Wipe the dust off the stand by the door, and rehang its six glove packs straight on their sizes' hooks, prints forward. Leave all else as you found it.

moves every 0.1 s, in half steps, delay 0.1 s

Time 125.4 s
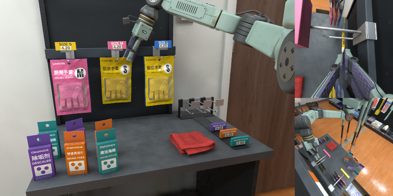C514 R481510465454588510478478595002e584489421

hold
hold
hold
R500498496496500498500
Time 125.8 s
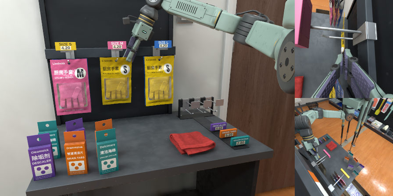C514 R481510465454588510478478595001e584489421

R503498490492500498500
R504498484488500496500
R505498482486500497500
R504496479486500497500e494492499
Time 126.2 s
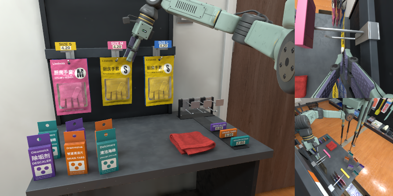C514 R482510462456590504478485596001e583488421

R505498482486500497500
R505498482487500495500
R505496482487500498500
R504492479490500497500
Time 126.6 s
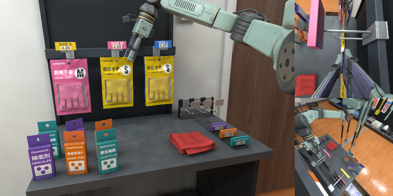C514 R482510459458591495477495597001e581488421

R507490477494500499500
R507490472
R509490464
R514494440e537496494
